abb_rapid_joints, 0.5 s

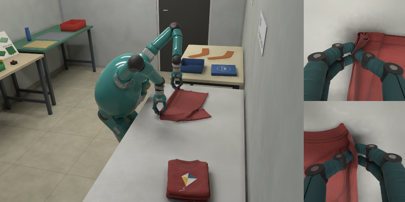R joints 166 73 -146 145 -82 48 80, 328 -207 33, 0 0 -100, -100 -3 0, 1, tips 0 -10 145, 12 8 146, -12 9 146. L joints 166 75 -146 143 -82 49 78, 338 214 34, 1 0 -100, 100 -1 1, 0, tips 0 8 144, 12 -7 146, -12 -6 146. Torso joints 361. Base. Camera 850 -1799 997, -30 83 -46, 95 32 -4
T_ROB_R: MoveAbsJ [166.4,73.3,-145.7,145.0,-82.1,48.0,80.0], vmax, fine, tool0;
T_ROB_R: g_MoveTo 0.6;
T_ROB_R: Set_thumb [0.0,-9.6,144.5];
T_ROB_R: Set_index [11.5,7.6,146.0];
T_ROB_R: Set_middle [-11.5,8.5,146.3];
T_ROB_L: MoveAbsJ [166.5,74.9,-146.3,143.5,-81.7,49.0,78.1], vmax, fine, tool0;
T_ROB_L: g_MoveTo 0.0;
T_ROB_L: Set_thumb [0.0,8.1,143.9];
T_ROB_L: Set_index [11.5,-7.0,146.3];
T_ROB_L: Set_middle [-11.5,-6.1,145.8];
Set_torso [360.6];
Set_base [0.0,0.0,0.0];

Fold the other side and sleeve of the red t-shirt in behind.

T_ROB_R: MoveAbsJ [166.4,73.4,-145.7,145.0,-82.1,48.1,80.0], vmax, fine, tool0;
T_ROB_R: g_MoveTo 45.7;
T_ROB_R: Set_thumb [0.0,-32.9,145.5];
T_ROB_R: Set_index [11.5,30.5,146.6];
T_ROB_R: Set_middle [-11.5,30.8,146.9];
T_ROB_L: MoveAbsJ [166.6,75.1,-146.3,143.5,-81.5,49.3,77.9], vmax, fine, tool0;
T_ROB_L: g_MoveTo 45.4;
T_ROB_L: Set_thumb [0.0,31.7,145.4];
T_ROB_L: Set_index [11.5,-30.4,146.9];
T_ROB_L: Set_middle [-11.5,-31.1,146.6];
Set_base [0.0,-0.1,0.0];
